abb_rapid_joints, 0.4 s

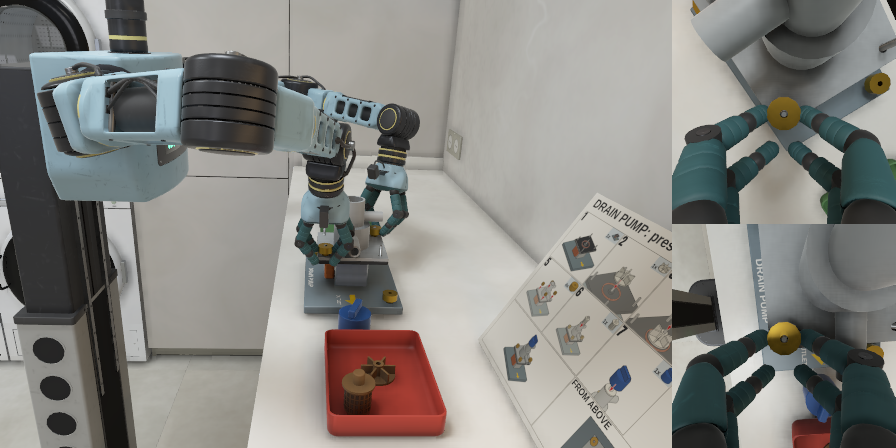R joints 102 43 -112 120 95 -60 78, 396 -71 105, 1 26 -97, 100 -7 0, 23, tips 18 -19 131, 19 20 131, -19 17 131, -19 -17 131. L joints 84 27 -89 78 99 -83 17, 512 71 105, -14 -22 -97, -84 54 0, 21, tips 18 18 131, 19 -19 131, -19 -12 129, -19 12 129. Torso joints 803. Base. Camera 377 -920 463, 4 94 -34, 100 -3 4
T_ROB_R: MoveAbsJ [102.3,42.9,-111.5,119.7,94.8,-59.6,77.5], vmax, fine, tool0;
T_ROB_R: g_MoveTo 22.9;
T_ROB_R: Set_thumb [18.4,-19.2,131.1];
T_ROB_R: Set_index [18.6,19.8,131.4];
T_ROB_R: Set_middle [-18.6,17.0,130.9];
T_ROB_R: Set_ring [-18.6,-16.6,130.6];
T_ROB_L: MoveAbsJ [83.6,27.1,-88.7,77.5,99.2,-82.7,16.6], vmax, fine, tool0;
T_ROB_L: g_MoveTo 21.2;
T_ROB_L: Set_thumb [18.4,18.4,131.1];
T_ROB_L: Set_index [18.6,-19.1,131.4];
T_ROB_L: Set_middle [-18.6,-12.3,129.4];
T_ROB_L: Set_ring [-18.6,11.9,129.3];
Set_torso [802.9];
Set_base [0.0,0.0,0.0];

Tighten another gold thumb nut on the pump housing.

T_ROB_R: MoveAbsJ [104.4,42.2,-113.1,126.2,84.3,-59.3,115.6], vmax, fine, tool0;
T_ROB_R: g_MoveTo 3.7;
T_ROB_R: Set_thumb [18.7,19.3,105.5];
T_ROB_R: Set_index [18.6,-33.2,84.6];
T_ROB_R: Set_middle [-18.6,-31.5,91.2];
T_ROB_R: Set_ring [-18.6,31.5,90.9];
T_ROB_L: MoveAbsJ [84.8,18.3,-89.9,65.5,100.5,-90.0,-13.3], vmax, fine, tool0;
T_ROB_L: g_MoveTo 3.4;
T_ROB_L: Set_thumb [18.4,-16.9,109.3];
T_ROB_L: Set_index [18.6,31.3,90.9];
T_ROB_L: Set_middle [-18.6,29.7,96.4];
T_ROB_L: Set_ring [-18.6,-29.6,96.3];
Set_torso [801.5];
Set_base [0.0,0.1,0.0];
